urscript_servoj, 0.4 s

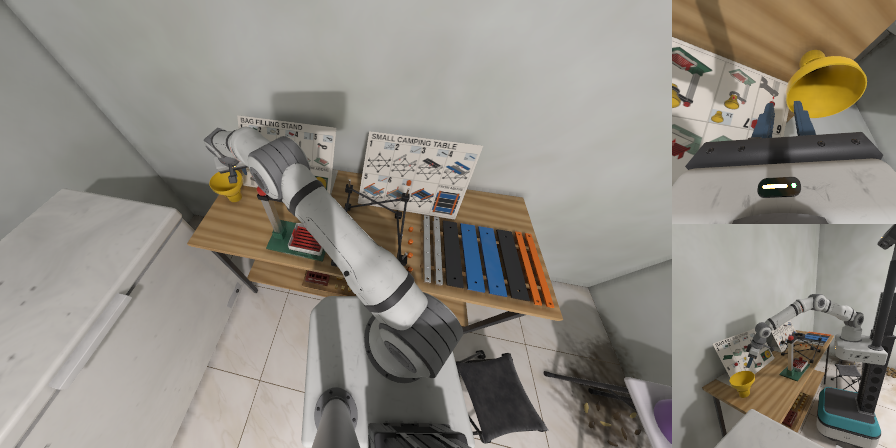R joints -45 64 52 -14 42 32, 662 543 154, 39 15 -91, -36 93 0, 28. Torso joints 511. Base. Camera -5 151 790, 55 1 -83, 1 -100 0
servoj([-0.7792, 1.1097, 0.9139, -0.2484, 0.7337, 0.5649])
rq_move(191)
set_torso([0.511])
set_base([0.000, 0.000, 0.0000])

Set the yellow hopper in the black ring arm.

servoj([-0.7774, 1.1166, 0.9103, -0.2459, 0.7248, 0.5568])
